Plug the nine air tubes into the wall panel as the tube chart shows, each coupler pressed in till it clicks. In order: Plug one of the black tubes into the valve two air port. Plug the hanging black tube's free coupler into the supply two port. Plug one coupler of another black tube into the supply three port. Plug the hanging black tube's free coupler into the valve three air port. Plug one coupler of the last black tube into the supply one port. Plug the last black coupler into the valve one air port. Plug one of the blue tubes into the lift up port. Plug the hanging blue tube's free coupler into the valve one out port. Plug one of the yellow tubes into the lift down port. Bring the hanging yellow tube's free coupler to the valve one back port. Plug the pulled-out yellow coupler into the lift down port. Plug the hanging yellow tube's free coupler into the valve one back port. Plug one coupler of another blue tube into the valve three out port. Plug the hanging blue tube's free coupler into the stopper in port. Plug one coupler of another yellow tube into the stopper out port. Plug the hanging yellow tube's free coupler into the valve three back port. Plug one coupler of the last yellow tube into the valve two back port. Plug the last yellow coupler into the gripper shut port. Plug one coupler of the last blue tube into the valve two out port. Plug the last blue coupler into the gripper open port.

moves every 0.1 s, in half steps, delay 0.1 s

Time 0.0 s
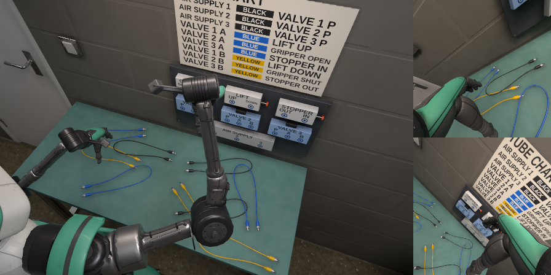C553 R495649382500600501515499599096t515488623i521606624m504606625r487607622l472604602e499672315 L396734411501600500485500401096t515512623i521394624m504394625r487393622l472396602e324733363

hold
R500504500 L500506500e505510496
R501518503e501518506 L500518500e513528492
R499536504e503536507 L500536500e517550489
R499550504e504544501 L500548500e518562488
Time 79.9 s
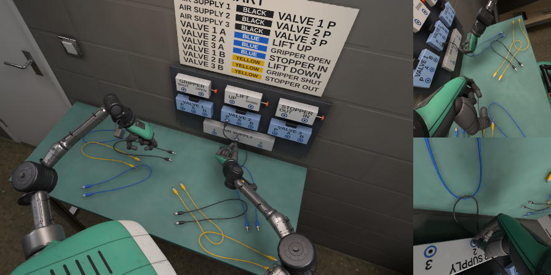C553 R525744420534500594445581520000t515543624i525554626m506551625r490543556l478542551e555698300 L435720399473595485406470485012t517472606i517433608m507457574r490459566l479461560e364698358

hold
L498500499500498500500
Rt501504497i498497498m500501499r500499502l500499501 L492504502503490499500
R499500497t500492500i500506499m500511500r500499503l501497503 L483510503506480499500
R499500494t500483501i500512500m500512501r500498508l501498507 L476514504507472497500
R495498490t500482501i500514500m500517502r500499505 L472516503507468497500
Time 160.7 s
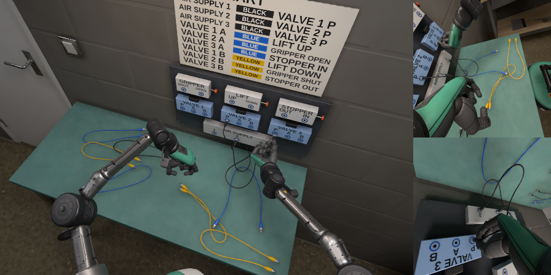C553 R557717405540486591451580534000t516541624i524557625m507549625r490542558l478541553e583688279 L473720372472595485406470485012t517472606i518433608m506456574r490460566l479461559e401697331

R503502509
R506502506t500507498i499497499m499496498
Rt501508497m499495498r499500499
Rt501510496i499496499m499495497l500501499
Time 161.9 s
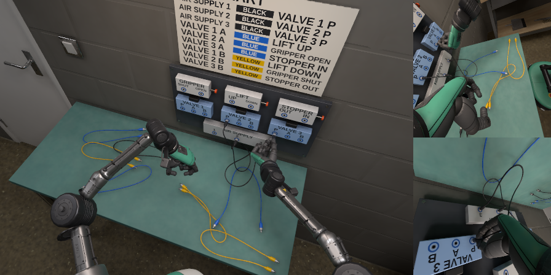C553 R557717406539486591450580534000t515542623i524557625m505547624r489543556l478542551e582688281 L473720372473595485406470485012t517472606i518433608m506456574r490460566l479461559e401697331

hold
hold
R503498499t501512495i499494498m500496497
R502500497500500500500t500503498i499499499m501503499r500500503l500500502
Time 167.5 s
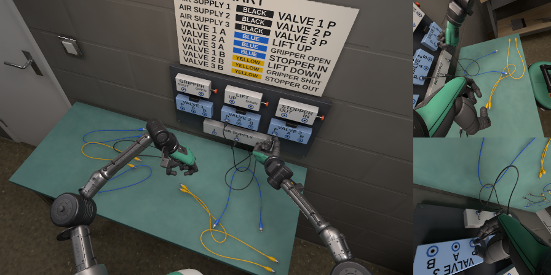C553 R558718407535500594445581521018t515530624i524563625m506564625r490540566l479539560e580682280 L473720373473595485406470485012t517472606i518433608m506456574r490460566l479461559e401697331

Ri500499500
Rt500504500i500495500m500496500
Ri500495500
Rt500504500i500494500m500495500
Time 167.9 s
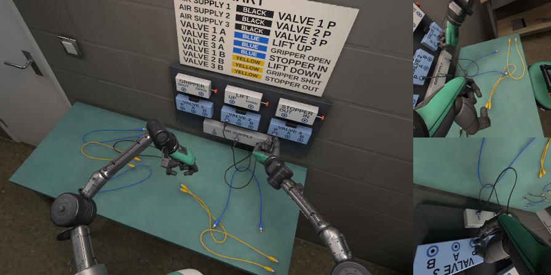C553 R558718407535500594445581521014t515532624i524560626m506562625r490540566l479539560e580682280 L473720372473595485406470485012t517472606i518433608m506456574r490460566l479461559e401697331

Rt500504500i500494500m500495500
Rt500504500i500494500m500495500
Rt500504500i500494499m500495500
Rt500504500i500493499m500495500
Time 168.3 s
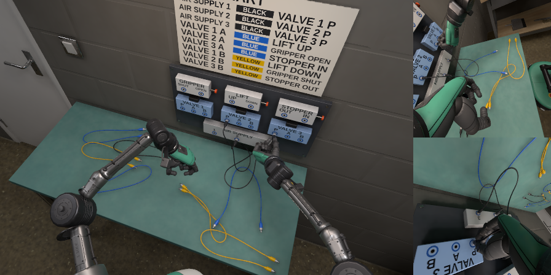C553 R558718407535500594445581521003t515537624i524553626m506556625r490540566l479539560e580682280 L473720372473595485406470485012t517472606i518433608m506456574r490460566l479461559e401697331

Rm500495500
Rt500503499i499498499m500498499
Rt501509497i498496498m499495497r500501499l500500499
R502500504t501512496i498495498m499493497r500500497l501500497
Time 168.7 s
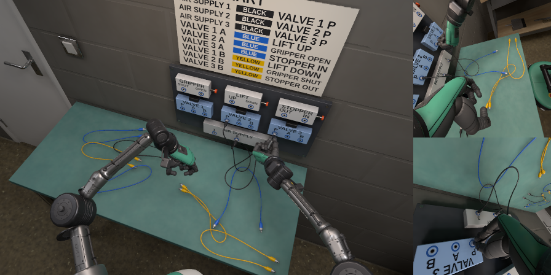C553 R558718407535500594445581521000t515537625i524549625m507554626r490540565l479539560e580682280 L473720372473595485406470485012t517472606i518433608m506456574r490460566l479461559e401697331

R503500507
R505498510t502513496r500500497l501500497
R508500513t502513496i499497499m500493496r500500497l500500497
R509502515t502514496m500492496r500500497
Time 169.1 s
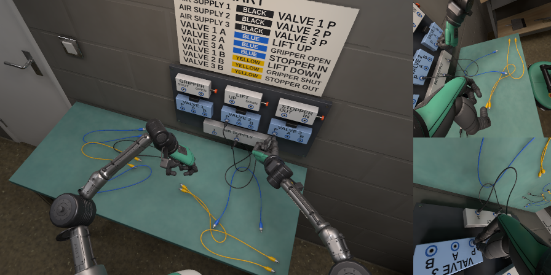C553 R557717407534500594444581520000t514539624i523546624m506553626r490540562l479539556e579683281 L473720372473595485406470485012t517472606i518433608m506456574r490460566l479461559e401697331

R511502519t502515495i498496498r500500497l500500498
R513502520r500501497l500501498
Rl500501498 L501502506500500500500
Rl500501498
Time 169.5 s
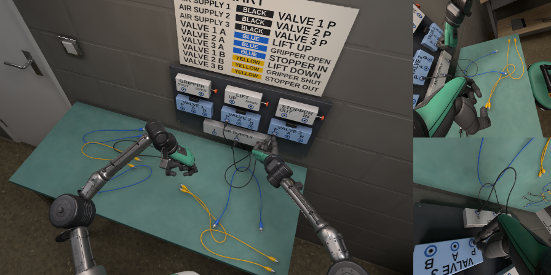C553 R557717408534500594444581520000t514540624i524549625m506554626r491540558l479540553e578683281 L473720372473595485406471485012t517472606i518433608m506456574r490460566l479461559e401697331

Rr499501499
hold
hold
R507500507r500501499l500501499 L502502504
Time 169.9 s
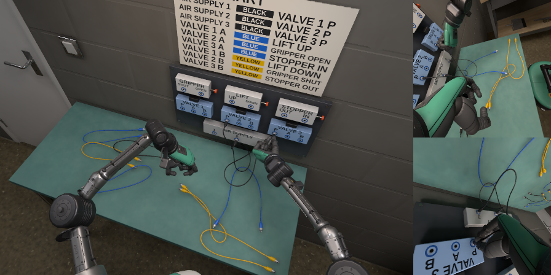C553 R558718409534500594444581520000t515540624i524549625m506554626r490541557l478540552e578683282 L473720372473595485406471485012t517472606i518433608m506456574r490460566l479461559e401697331

R504500501
R504500498
R502500497
R502500497
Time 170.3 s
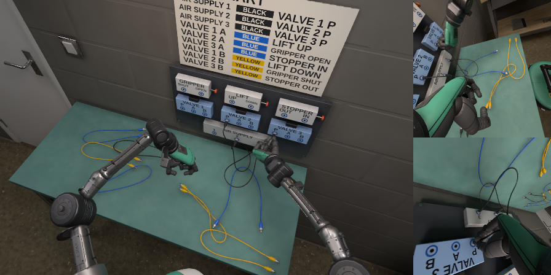C553 R558718408534500594445581520000t515541624i524550625m506554627r490542556l478541551e579683281 L473720373473595485406470485012t517472606i518433608m506456574r490460566l479461559e401697331

Rt501510497i498493498m499492496r500501499
Rt502512496m499491495
Rt501510497m499492496
Rt501508497i497495498
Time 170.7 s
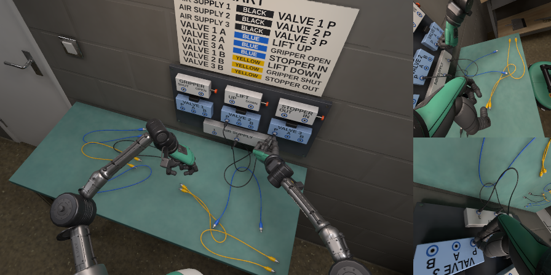C553 R558718408535500594445581521000t515543624i525549625m506551625r490543556l478541551e579683281 L473720373473595485406471485012t517472606i518433608m506456574r490460566l479461559e401697331

Rm500497499
Rt501507498i499497499
Rt502506498
Rt502507497m500498499
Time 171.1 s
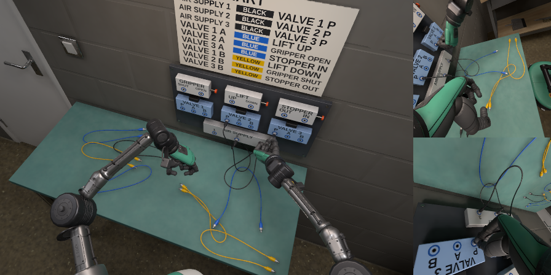C553 R558718408535500594445581521000t514544623i524548625m506548624r490543556l478541551e579683281 L473720373473595485406470485012t517472606i518433608m506456574r490460566l479461559e401697331

Rt502507497i498495498
Rt502506498i498496498
Rt501505499i499497499m500499500r500500501l500500501
Rr500500502
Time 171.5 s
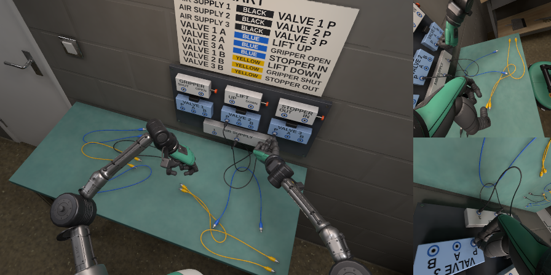C553 R558718408535500594445581521000t514543623i524547624m506548624r490543556l478541551e579683281 L473720373473595485406470485012t517472606i518433608m506456574r490460566l479461559e401697331

Rt501504499l501500502
Rr500499501
Rr500499501
Rt501504499i499498500m500499500 L501500498503504499500
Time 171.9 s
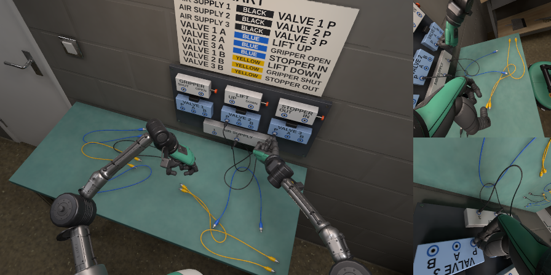C553 R558718408535500594445581521000t515543624i524547625m506548625r490542558l479541553e579683281 L473720373473595485406470485012t517472606i518433608m506456574r490460566l479461559e401697331

Rt501496500i501507502m501507501r500500502l500500502 L504498498507512497500
R498498499t500487501i501515502m501515501r500499504l500498505 L507494497512522496500
R498498496t501483501i500519501m500519501l500499503 L510494495515528495500
R496500488i500516499m500517500r500497504l500499502 L512494496516530494500
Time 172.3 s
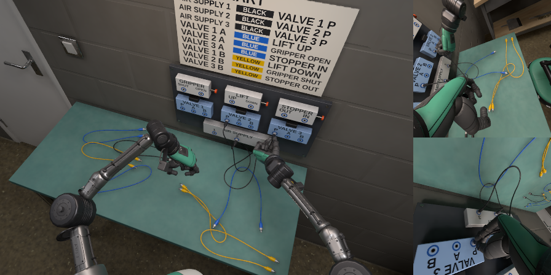C553 R558718408535500594445581521006t515535624i524554626m507558625r490541561l479540556e579683281 L474720372473596494404473494012t517472606i518433608m506456574r490460566l479461559e401697331

R491500473t500493500i499512499m500508500r500498503l500500502 L510494495516532494500
R485498457i500505500m500502500r500500502 L512494493516532494500
R479498441r500501501e524482468 L512492493518532495500
R477500440498504503500r500501501l500500501 L510492495519532493500
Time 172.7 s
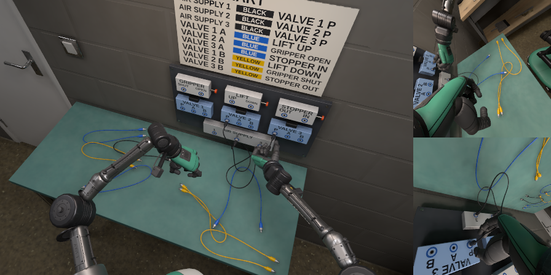C553 R555718401535500594445581521029t515525625i524569625m506569625r490540564l478540558e582682277 L477719372479597512404477514012t517472606i518433608m506456574r490460566l479461559e400698331

R483506456496512514500r500500502 L510494495516532494500
R487506472496518524500 L509492497516532494500
R488510478494522527500l501499501 L510496495516532494500
R489510476493524529500 L509496494516532494500e492498495
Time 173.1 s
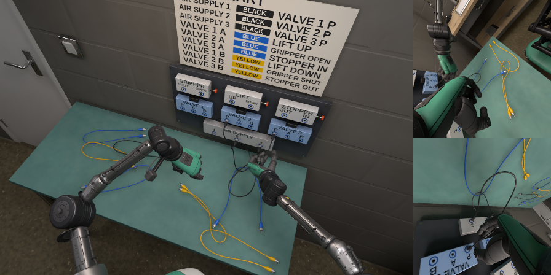C553 R553719393541505591439576524029t515525625i524569626m506569626r490540566l478540559e586680273 L479717372487595527408478531012t517472606i518433608m506456574r490460566l479461559e400700331

R488510478495524530500m500499500 L509494494516532494500e492498495
R489508476495524530500 L509494497517532492500
R491512477493524529500 L509498497516532494500
R491508480493524529500 L509496497518532495500
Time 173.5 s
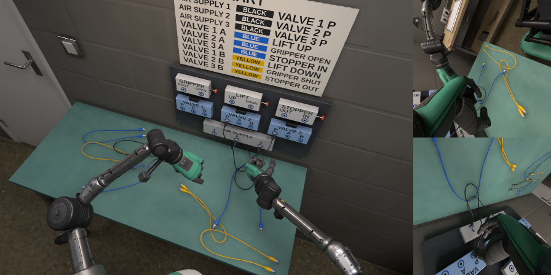C553 R550722387555522581427560533029t515525625i524569626m506569625r490540567l479539560e586681273 L482716371501591541418477552012t517472606i518433608m506456574r490460566l479461559e398700330

R490510479495522530500 L509494497518532495500
R491510477495522530500 L509494497516532494500
R491508477495524530500 L509494497516532494500
R491508480493524529500 L509496497519530493500
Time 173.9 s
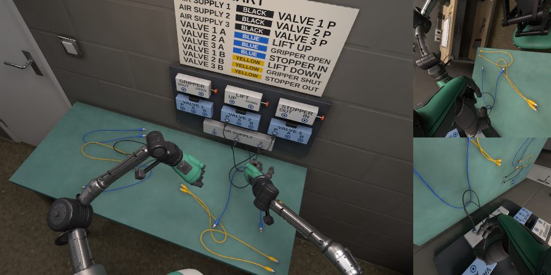C553 R549725383561536571422547542029t515525625i524569626m506568626r490540567l479539560e587683273 L484715371514586550429474566012t517472606i518433608m506456574r490460566l479461559e397702330

R491510480493524529500 L509496497522528493500
R493510478493524529500 L512496496523526494500
R493508478495522530500 L512494496528522494500
R493508478495522530500 L512494496532518492500
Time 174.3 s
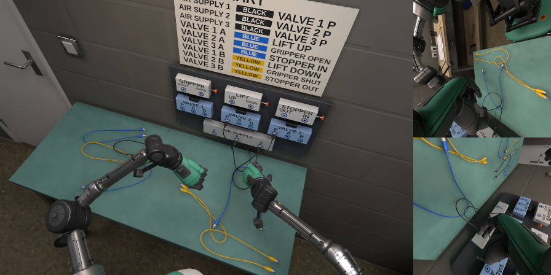C553 R547728377562555556423530556029t515525625i524569626m506568626r490540567l479539560e588684273 L488714371531574559444464575012t517472606i518433608m506456574r490460566l479461559e396704329

R493510478495524530500 L513496494532516492500
R493510478494524527500e505502496 L513496494532516492500e475506486
R494510480494526527500e502500494 L512496496532516492500e478500486
R494510480495528526500 L511496498532516492500
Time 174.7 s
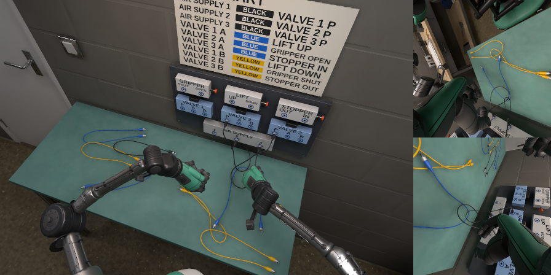C553 R545731372557570544428516568029t515525625i524569626m506568626r490540567l479539560e589686272 L491712370543557570451450571012t517472606i518433608m506456574r490460566l479461559e392705327

R493508478498530525500 L514496497533518490500
R493512478499530523500 L514498497533518490500
R494510480497530522500 L514496497532516492500
R494510480497530522500 L513496499532516492500
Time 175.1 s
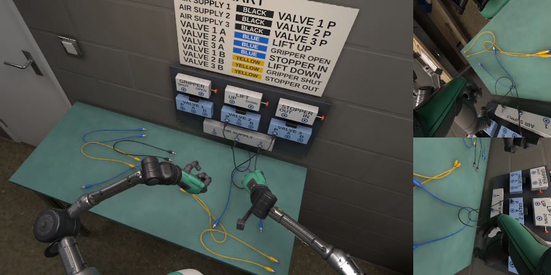C553 R544733368552579532441506580029t515525625i524569626m506568626r490540567l479539560e590687271 L494711370554538575455439565012t517472606i518433608m506456574r490460566l479461559e387707324

R494510480497532522500 L513496499532516492500
R495512478497532522500 L513498499532516492500
R495512478497530522500 L514498497533516490500
R494510480497530522500e502498497 L513498499532516492500
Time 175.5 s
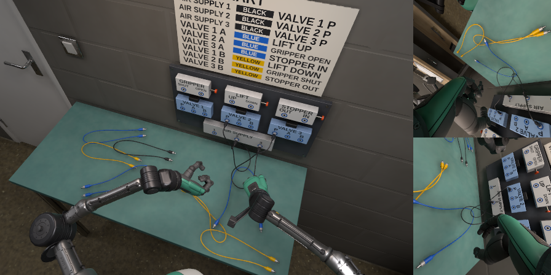C553 R542736362542589518463498593029t515525625i524569626m506568626r490540567l479539560e591688271 L498710370566514574458426552012t517472606i518433608m506456574r490460566l479461559e384709322

R494510480497530522500 L513498499530516494500
R495510478497530522500 L509498501523512494500
R495512478497532522500 L504498501512506496500
R495512478497530522500 L501498498
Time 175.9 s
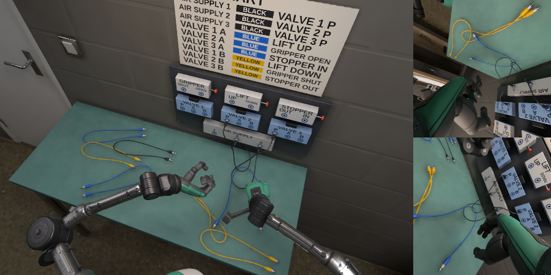C553 R541739357529595509485495599029t515525625i524569626m506568626r490540567l479539560e592689270 L500709369573497568458419542012t517472606i518433608m506456574r490460566l479461559e382712319

R495512478497530522500
R495512478497530522500
R495512478497530522500
R497510479499530521500
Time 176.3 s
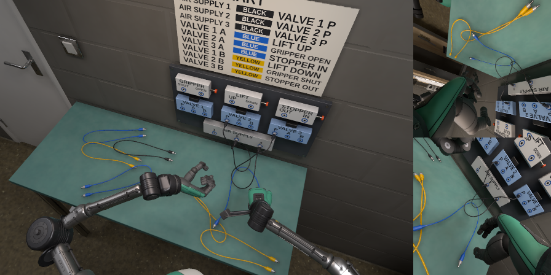C553 R539742353513599503509496600029t515525625i524569626m506568626r490540567l479539560e594692269 L500708369573497568458419541012t517472606i518433608m506456574r490460566l479461559e382712319

R497512479499528521500
R497510483497522515500
R497504491497512508500
hold
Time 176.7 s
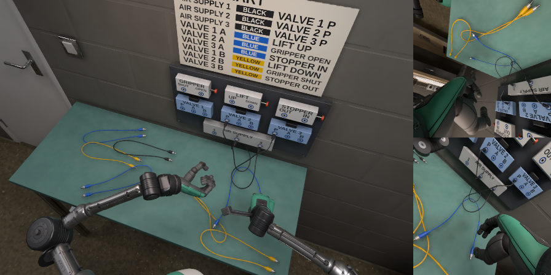C553 R538744349501600500527500596029t515525625i524569626m506568626r490540567l479539560e595694267 L500708369573497568458419541012t517472606i518433608m506456574r490460566l479461559e382712319

hold
hold
B500501500
B501507500
B503516500
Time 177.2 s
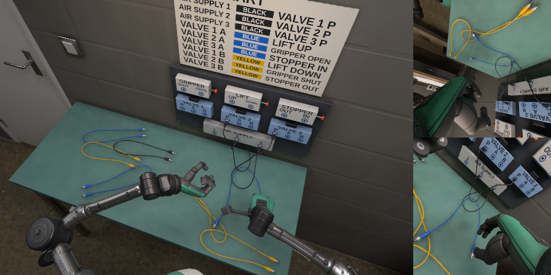C553 R538744349500600500527500596029t515525625i524569626m506568626r490540567l479539560e595694268 L500708369573497568458419541012t517472606i518433608m506456574r490460566l479461559e381712319

B504526500
B505534501
B506542500
B508550500
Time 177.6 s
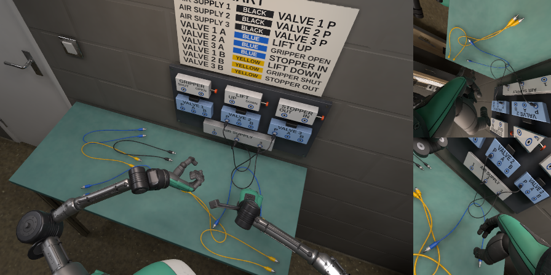C553 R526744355500600500527500596029t515525625i524569626m506568626r490540567l479539560e586694273 L489708375573497568458419541012t517472606i518433608m506456574r490460566l479461559e372712324

B509556500
B510561501
B510565501
B510568500
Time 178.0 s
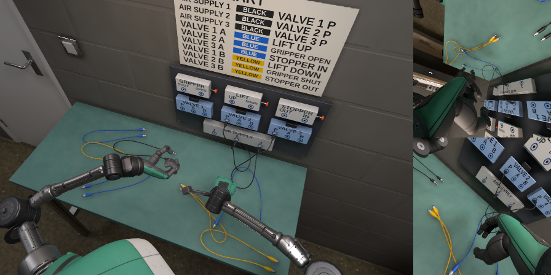C553 R505744367500600500527500596029t515525625i524569626m506568626r490540567l479539560e565694284 L467708387573497568458419541012t517472606i518433608m506456574r490460566l479461559e352712335

B510569500
B511569500
B511567500
B510563500
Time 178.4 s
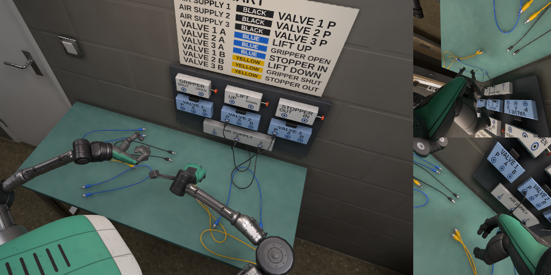C553 R478744381500600500527500596029t515525625i524569626m506568626r490540567l479539560e539694298 L441708401573497568458419541012t517472606i518433608m506456574r490460566l479461559e325712349

B509559501
B508553501
B507546500
B506539500
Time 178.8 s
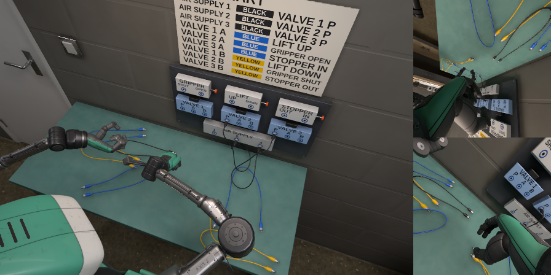C553 R456744393501600500527500596029t515525625i524569626m506568626r490540567l479539560e516694311 L419708413573497568458419541012t517472606i518433608m506456574r490460566l479461559e303712361

B505531500
B503521500
B502511500
hold
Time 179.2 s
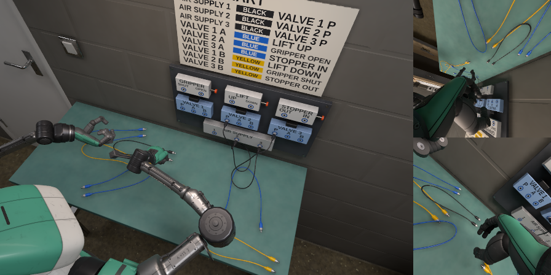C553 R445744399501600499527500596029t515525625i524569626m506568626r490540567l479539560e504694317 L408709419573497568458419541012t517472606i518433608m506456574r490460566l479461559e291712368

hold
hold
hold
hold
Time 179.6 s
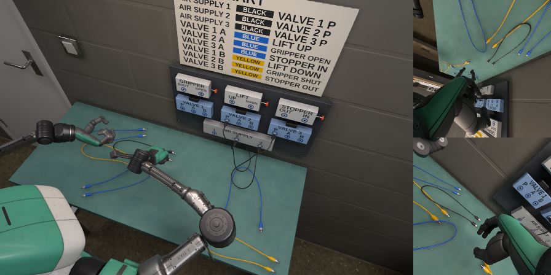C553 R446744398500600500527500596029t515525625i524569626m506568626r490540567l479539560e503694317 L409708419573497568458419541012t517472606i518433608m506456574r490460566l479461559e290712368

Rt500499500i499502500m500500499
Rt500491501i498511502m499492494
Rt500478502i497524502m499481478
Rt500469499i495527499m500477461
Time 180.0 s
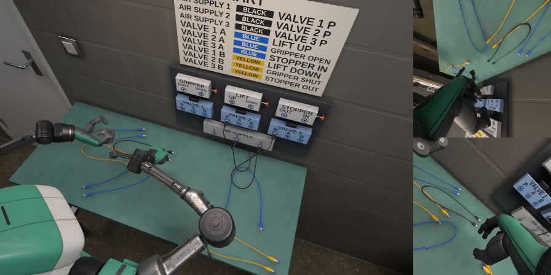C553 R446744398500600500527500596031t515523625i523572626m506566623r490540567l479539560e503694318 L408708419573497568458419541012t517472606i518433608m506456574r490460566l479461559e290712368

Rt500473497i493524496m500486460
Rt500483496i497514496m501496474
Ri497507498m501500489
Rm500499496
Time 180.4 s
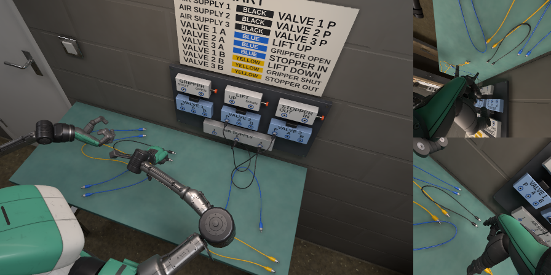C553 R446744398500600500527500596070t515489623i517604624m506544577r490540567l479539560e504694317 L409708419573497568458419541012t517472606i518433608m506456574r490460566l479461559e290712368

hold
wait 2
Lt500501502i500499503m500500502
Lt501508511i499489513m499501514
Lt501522517i501474517m499485536
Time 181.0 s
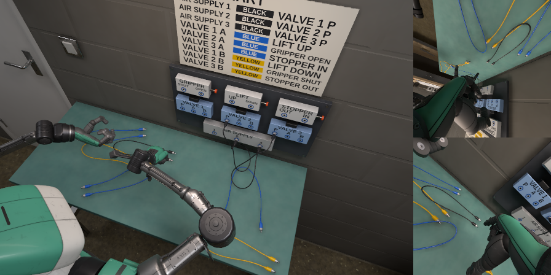C553 R446744398500600500527500596072t515487623i515605624m506543574r490540567l479539560e504694317 L409708419573497568458419541013t517473608i517432610m506457576r490460566l479461559e290712368

Lt500533514i503467511m500453546
Lt498530505i505475503m501440533
Li504491500m501453513
Lt498508499i504496500m501478501
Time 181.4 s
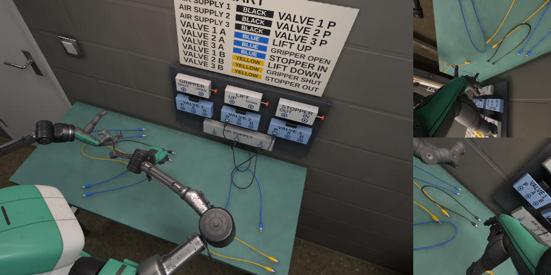C553 R446744398500600500527500596072t515487623i515605624m506543574r490540567l479539560e504694317 L409708419573497568458419541091t517507624i521396625m506406626r490460566l479461559e290712368

hold
hold
hold
R511512519t501507502i500498501 L507500519t500494502i500502501m500501500
R521526540t501513502i500493502 L513500535t500487502i500508501m500507500
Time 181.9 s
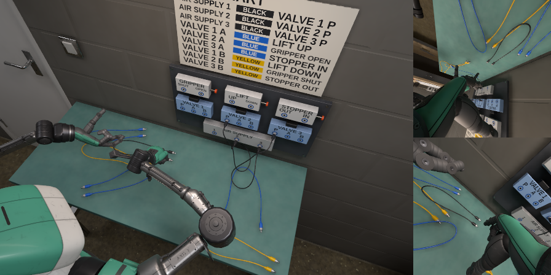C553 R446744398500600500527500596072t515487623i515605624m506543574r490540567l479539560e504694317 L409708419573497568458419541096t515512623i524395625m506394625r490460566l479461559e290712368

R529538557t500515500i499488501 L511502527t500484501i500512501m500512500
R535544563500502500500t500513496i500488500 Li500511500m500512500
R535548563t500510490i500489494e485518523 Lt500491500i500509500m500512500
R531550558t500512484i500489487 Lt499489500i500510500m500512500
